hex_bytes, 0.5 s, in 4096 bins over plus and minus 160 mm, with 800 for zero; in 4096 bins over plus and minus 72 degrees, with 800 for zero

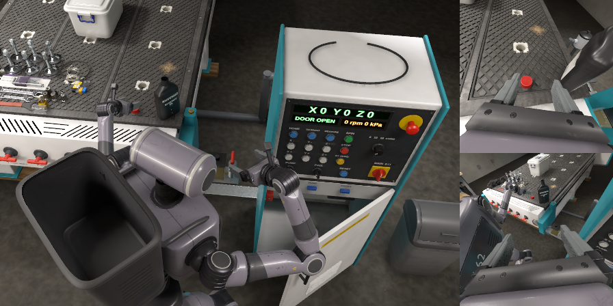R 82 1121 858, -51 49 71, 81 -2 59, 94. L -411 1429 1421, 30 56 77, 94 -1 -35, 65. Camera 2263, 2 78 62, 100 -3 0

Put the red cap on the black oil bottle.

8008008008008008000007497688B384C7FF7E74EE
